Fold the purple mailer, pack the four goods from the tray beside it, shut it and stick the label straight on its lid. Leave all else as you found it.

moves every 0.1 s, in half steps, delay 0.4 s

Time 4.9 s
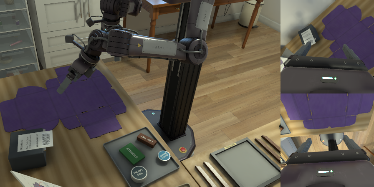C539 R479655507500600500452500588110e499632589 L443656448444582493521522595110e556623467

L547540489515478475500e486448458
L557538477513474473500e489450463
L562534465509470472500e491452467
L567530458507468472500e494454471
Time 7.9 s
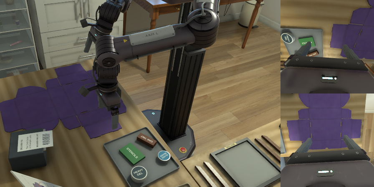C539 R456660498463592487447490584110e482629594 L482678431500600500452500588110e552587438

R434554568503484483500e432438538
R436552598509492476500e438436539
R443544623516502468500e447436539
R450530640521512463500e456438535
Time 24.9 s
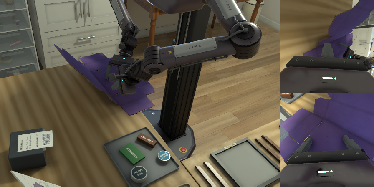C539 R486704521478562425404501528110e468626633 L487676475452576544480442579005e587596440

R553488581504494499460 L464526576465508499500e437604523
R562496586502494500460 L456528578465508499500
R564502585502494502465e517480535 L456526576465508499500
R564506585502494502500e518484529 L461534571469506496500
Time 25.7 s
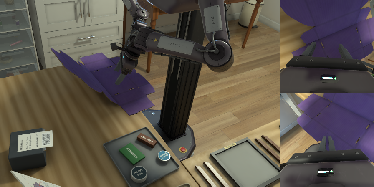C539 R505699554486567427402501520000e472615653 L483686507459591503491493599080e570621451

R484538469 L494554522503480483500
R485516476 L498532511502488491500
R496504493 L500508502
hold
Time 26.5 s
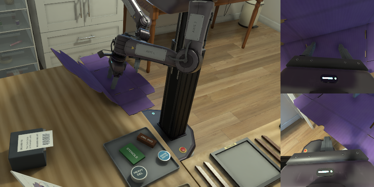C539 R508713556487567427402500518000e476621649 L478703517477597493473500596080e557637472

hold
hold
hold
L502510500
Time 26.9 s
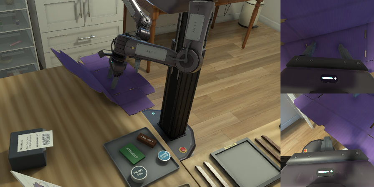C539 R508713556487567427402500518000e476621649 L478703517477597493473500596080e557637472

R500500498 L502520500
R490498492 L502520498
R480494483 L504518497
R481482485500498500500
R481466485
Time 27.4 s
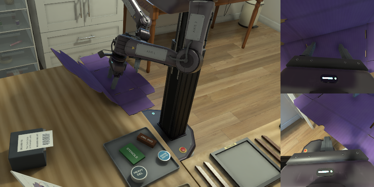C539 R508713556487567427402500518000e476621649 L478704517477597493473500596080e557636471

R483452485
R485444485e482474512
R480442482
R473446479
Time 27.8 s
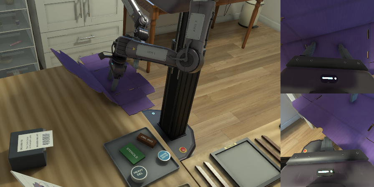C539 R506712555487568427402500517000e474620649 L478705517476597493473500596079e556635470

R466452474
R461460469
R455474466 L506518499
R452486465
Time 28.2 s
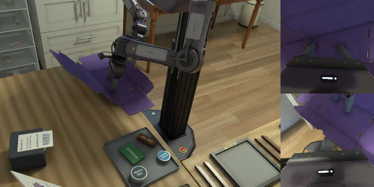C539 R502701553487568427402500517000e471614652 L478705517476597493473500596079e556635470

R453496467
R457506468
R464512474
R472514481e488506482
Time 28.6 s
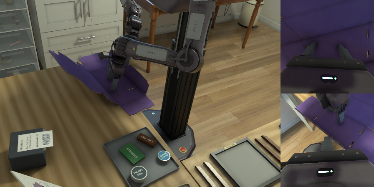C539 R494694547488568428401500517000e467610653 L478705517476597493473500596079e556635470

R481510487
R493500495
R514486509
R535476524
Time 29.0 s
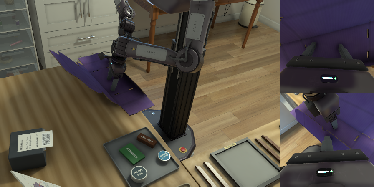C539 R486696541488568427401501517000e464610650 L478705517476597493472500596079e556635470

R551484533
R551498539
R522508559
R491512577500502500500
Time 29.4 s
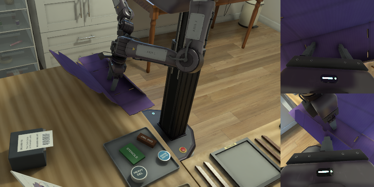C539 R486695541488567427401501517000e464610650 L478705517476597493472500596079e556635470

R476514576503504495500
R476516562504508489500
R480514543507516482500
R485510529510520478500
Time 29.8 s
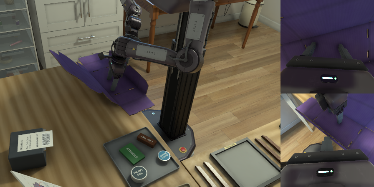C539 R494694551487567427402500517000e468608655 L478705517476597493472500596079e556635470

R486508521511520475500
R486510521511522473500
R486510521511522473500
R483508520511522475500
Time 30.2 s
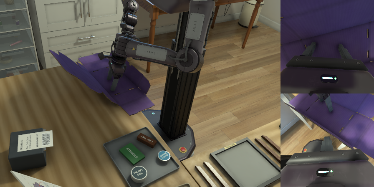C539 R489697565488571430403507525000e469598662 L478705517476597493472500596079e556635470

R485508519511520475500
R486510521511520475500
R484510522511522475500
R485508519511522475500
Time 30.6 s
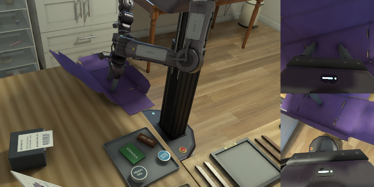C539 R486700570491578438412523541000e469594664 L478705517476597493472500596079e556635470

R485508519509520476500
R487508519509520476500
R492504512507512484500
R498500502503504495500
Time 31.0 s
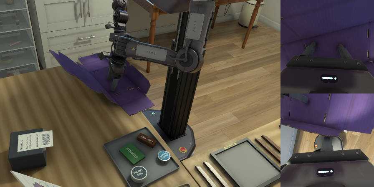C539 R482702575497584446426534557000e468590665 L478705517476597493472500596079e556635470

hold
hold
hold
hold
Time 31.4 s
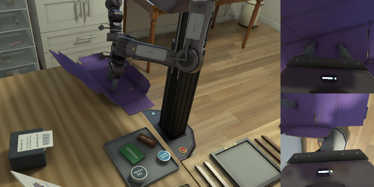C539 R479703579505587452440541569000e467588665 L478705517476597493472500596079e556635470

R503500495
hold
hold
hold
R480488490500498500500
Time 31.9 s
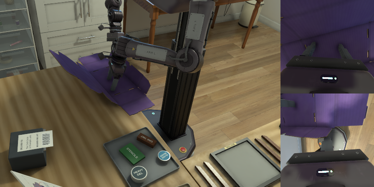C539 R479703579505588452441541569000e467588665 L478705517476597493472500596079e556635470

R459476480500496500500
R452470463500496500500e481494487
R457470445
R472478428
R492490418
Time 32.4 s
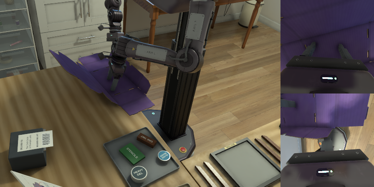C539 R476702577505588452440541569000e467588664 L478705517476597493472500596079e556635470

R515502420
R533512430
R547518450
R555518467e492534471
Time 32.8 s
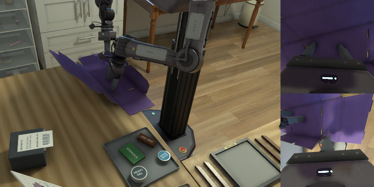C539 R468697566506588452439541568000e462590660 L478705517476597493472500596079e556635470

R554516485e498524480
R546514495
R527508501
R503500504
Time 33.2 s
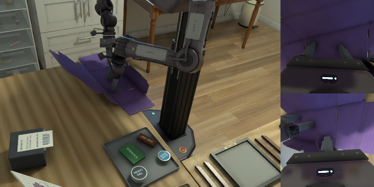C539 R476699551506588452439541568000e457602649 L478705517476597493472500596079e556635470

R461486510
R429472520
R428472549
R447480574500500498500
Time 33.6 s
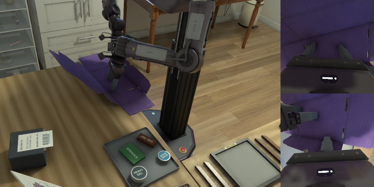C539 R484702549506588452439541568000e458605647 L478705517476597493473500596079e556635470

R466494584496500493500
R474504574495498487500
R451504532495496485500
R420500485495498483500
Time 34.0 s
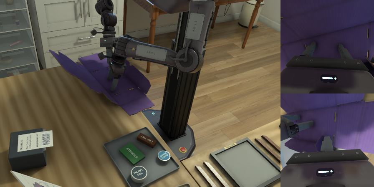C539 R471697555506588452439541568000e458597653 L478705517476597493473500596079e556635470

R405498462495498483500e460520455
R404498460495498485500
R407496461495498485500
R409500463495498483500
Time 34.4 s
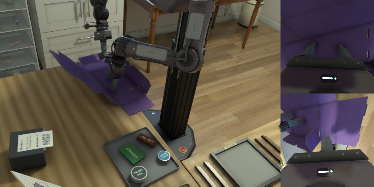C539 R462697570514585449442548566000e462588661 L478705517476597493473500596079e556635469

R419516461494498479500
R437532457493498475500e456536392
R474528450494498481500e470528408 Le490494492
R510514445496500491500
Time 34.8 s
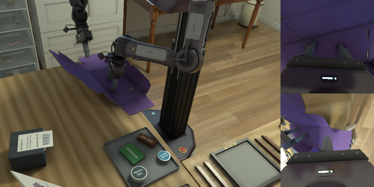C539 R441697561525580446448559562000e454593650 L478705517476597493473500596079e556635470

R533498471500502500500
R539482502502502510500
R553470518508500521500
R569464517514502528500
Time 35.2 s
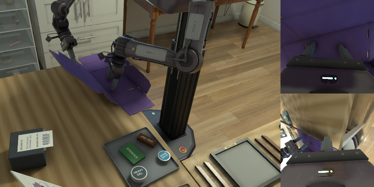C539 R428701551540572443458570558000e446601630 L478705517476597493473500596079e556635469

R575468499512504530500
R580480480512502530500
R574494461512502528500e499506496
R561508447509504527500e490522471
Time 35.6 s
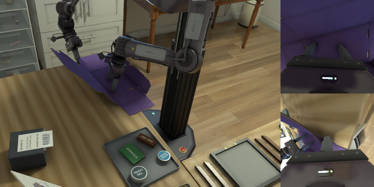C539 R436699550534576444454565560000e448599637 L478705517476597493473500596079e556635469

R539518441503504518500e490532457
R521524443500500508500
R504526450
R496526460
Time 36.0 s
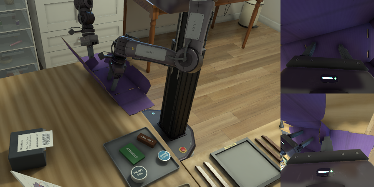C539 R453694546514586451442547567000e451597645 L478705517476597493473500596079e555635469

R493516477
R497502496
R500478533
R497460568
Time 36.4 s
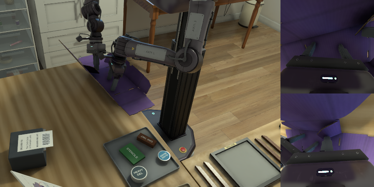C539 R458699534506588452439541568000e449604635 L478705517476597493473500596079e555635469

R475464580497500495500
R451478573494498489500
R459490543496498491500
R484496513
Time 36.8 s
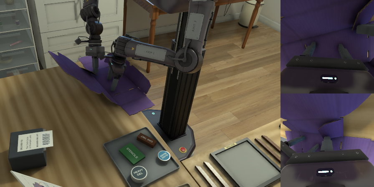C539 R457699534506588452439541568000e450604635 L478705517476597493473500596079e555635469

hold
hold
hold
hold
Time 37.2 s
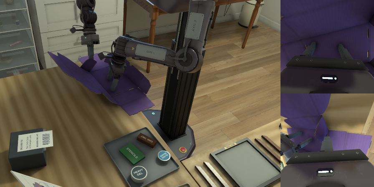C539 R450693549511586450441546566000e453595647 L478705517476597493473500596079e555635469

R481500508504496507540
R465500517507492515540e491486498 L506514499500502498460
R483492516509482515540 L506500499506500499460
R513482512509470513540 L507480495511498502460
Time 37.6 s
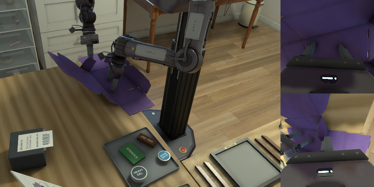C539 R450693549511586450441546566000e453595647 L478705517476597493473500596079e555635469

R529476511508466511540 L512456487517496505500
R534476509508466511540 L518442478524494506460
R535476511508466511538 L534456455527492505460
R531478510510466508500 L548476431530490506461
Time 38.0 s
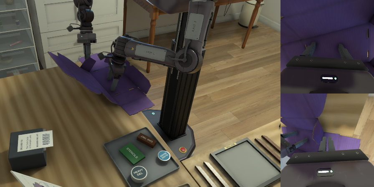C539 R445693552508589454433538563013e452593647 L478705517476597495472499596079e556636469

R530480506510466508500 L556486422532490508500
R529482502508466511500 L553490418532490508500
R529484500508466511500 L536496415532490508500
R526486497510466508500 L516502413532490508500e539444468
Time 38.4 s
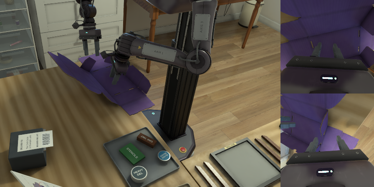C539 R451688554511592462415529545071e451590647 L482695511473596510468482593039e567633464

R525490491510466508500 L493510412532490508500
R522494488508466509500 L474520411532492506500
R523496483508466511500e475500448 L463534428533494502500
R522498479508466511500 L456542452533496500500
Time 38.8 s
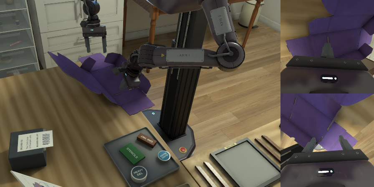C539 R457683555513595472404519522080e448589644 L492693493466589530463458583000e587617453

R522500475508466509500 L455532497524498499500
R522500475510468508500 L458516533515500501500
R522498477508466511500 L476506531
R522500477508466511500 L494500513
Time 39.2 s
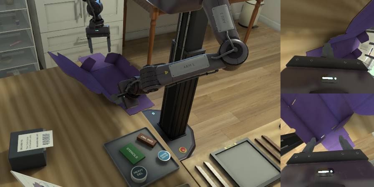C539 R463682552512598482401512497080e444590634 L488698473460578548460438567000e584616450

R520504476508466511500
R519506474508466509500e491490424
R518514476508470509500e494482420
R516526478508474509500e502498428
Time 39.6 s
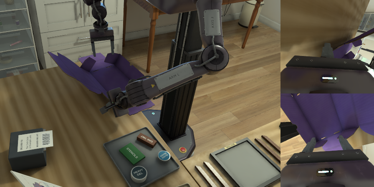C539 R467682546508599491404505472080e439591619 L479703475459570558460429558000e573623453

R517556480503484505500e512526447
R515580483e517542464
R512578487e520548480
R509562492e518544490
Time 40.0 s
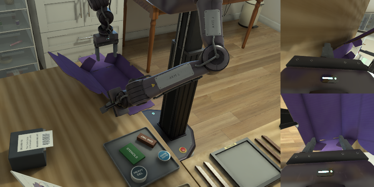C539 R471684541502600499414501449080e438590603 L479703476459571558460429558000e573623453

R505534497e511526496
hold
R500498502
hold
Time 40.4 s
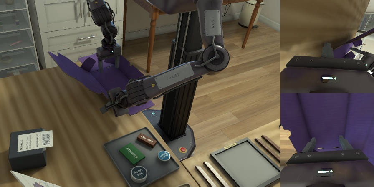C539 R474699536500600501418500443080e441598594 L479702475459571558460429558000e573623453

hold
hold
R501500504 L501498504
R499498506 L501498506
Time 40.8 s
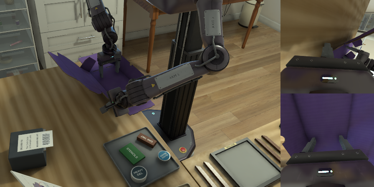C539 R474703535500600501418500443080e443601593 L479703475459571558460429558000e573623453

hold
hold
hold
R501510504
R501518504 L503496505
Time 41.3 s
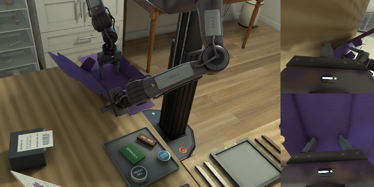C539 R474703536500600501418500443080e443601594 L479703476459571558460429558000e573623453

R501520504 L513488516494500501500
R500518502 L524478530488500500500
L536468546477498498500
L540462559469498498500
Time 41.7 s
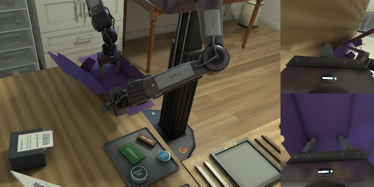C539 R474704536500600501418500443080e443601594 L479702476459571558460429558000e573623453

R501516504 L527468574467498498500
L506478580467496500500
L488492582469496500500
L472506575474496501500
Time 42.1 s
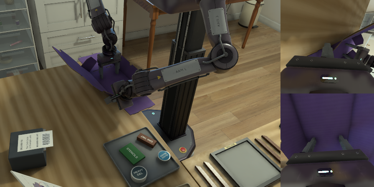C539 R474706536500600501418500443079e443602594 L484698482459576550460436565000e582620453

L458518557482498503500
L453526540493500504500
L457528521498500502500
L463524509
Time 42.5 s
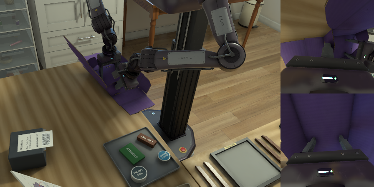C539 R474706536500600500418500443079e443602594 L485694500458587526457456579000e585625459

L480514504
L500500498
L534476487
L561456470
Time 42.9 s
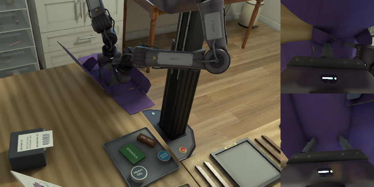C539 R474706536500600500418500443079e443602594 L477699507457588521457459581000e579631464

L562464443506502501500e553440449
L550482421512502500500e543434449
L534504416e531446463
L529518431500500500500
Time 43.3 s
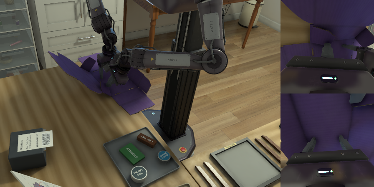C539 R474706536500600500418500443079e443602594 L477698507456588521457459581000e579630463

L553516471
L580508515496500501500
L593502537496500499500
L593502539496498499500
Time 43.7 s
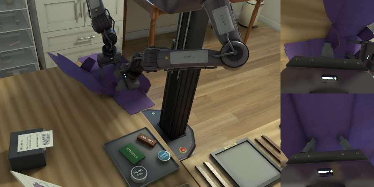C539 R474706536500600500418500443079e443602594 L488694491457586526458455579000e590617454

L591502537496498501500
L589504537496500501500
L583520541
L568534546498500500500
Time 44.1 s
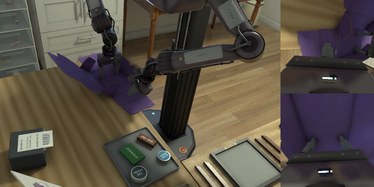C539 R474706536500600500418500443079e443602594 L504696491457587524458457580000e600605451

L527532554
L486520554
L467496529
L464474501
